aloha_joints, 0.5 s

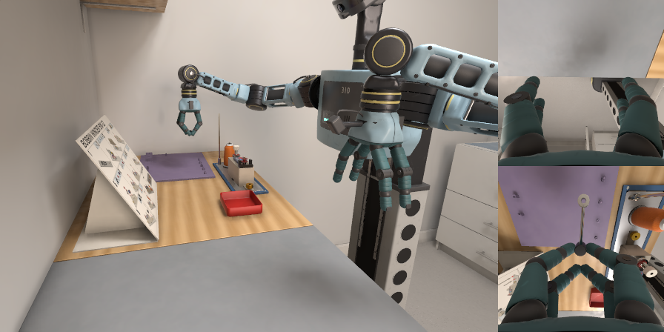R joints 63 65 -43 82 -102 108 10, 491 -445 178, 1 5 -100, -100 -1 -1, 12, tips 19 -14 131, 19 14 131, -19 6 130, -19 -7 131. L joints 100 103 -78 138 -75 106 -54, 285 360 219, 0 0 -100, 0 -100 0, 112, tips 19 66 131, 19 -66 131, -19 -66 131, -19 66 131. Torso joints 680. Base. Camera 641 776 406, -30 -91 -29, -95 30 2
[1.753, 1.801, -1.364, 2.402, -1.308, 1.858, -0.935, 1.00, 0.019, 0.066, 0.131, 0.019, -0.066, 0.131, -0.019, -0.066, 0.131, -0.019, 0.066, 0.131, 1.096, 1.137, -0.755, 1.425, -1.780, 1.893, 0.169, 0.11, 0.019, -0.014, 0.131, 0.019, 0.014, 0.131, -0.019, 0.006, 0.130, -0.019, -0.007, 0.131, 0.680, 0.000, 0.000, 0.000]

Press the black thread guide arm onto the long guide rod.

[1.752, 1.801, -1.364, 2.402, -1.309, 1.858, -0.935, 1.00, 0.019, 0.066, 0.131, 0.019, -0.066, 0.131, -0.019, -0.066, 0.131, -0.019, 0.066, 0.131, 1.190, 1.267, -0.775, 1.502, -1.725, 1.993, 1.151, 0.00, 0.019, -0.010, 0.129, 0.019, 0.007, 0.128, -0.019, 0.000, 0.128, -0.019, -0.001, 0.128, 0.680, 0.000, 0.000, 0.000]
